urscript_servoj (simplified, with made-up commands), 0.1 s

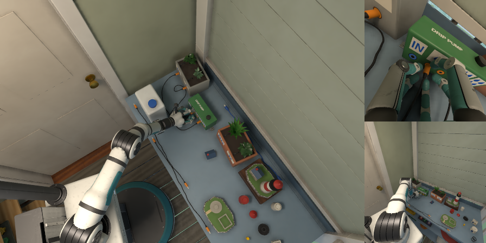R joints -48 84 72 -134 40 -86, 637 477 32, 83 23 -51, 5 -94 -35, 29, tips 0 -23 147, 29 -9 146, 14 19 147, -12 18 146, -21 -7 146. Torso joints 874. Base. Camera 473 -34 1474, 7 32 -95, 95 -32 -4
servoj([-0.8465, 1.4740, 1.2481, -2.3463, 0.7051, -1.4974])
rq_move(208)
set_thumb([0.000, -0.023, 0.147])
set_index([0.029, -0.009, 0.146])
set_middle([0.014, 0.019, 0.147])
set_ring([-0.012, 0.018, 0.146])
set_little([-0.021, -0.007, 0.146])
set_torso([0.874])
set_base([0.000, 0.000, 0.0000])

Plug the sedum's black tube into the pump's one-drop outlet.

servoj([-0.8625, 1.4272, 1.3316, -2.3568, 0.7356, -1.4637])
rq_move(195)
set_thumb([0.000, -0.026, 0.147])
set_index([0.031, -0.010, 0.147])
set_middle([0.014, 0.020, 0.146])
set_ring([-0.019, 0.025, 0.148])
set_little([-0.024, -0.008, 0.147])
set_base([0.000, 0.000, -0.0002])
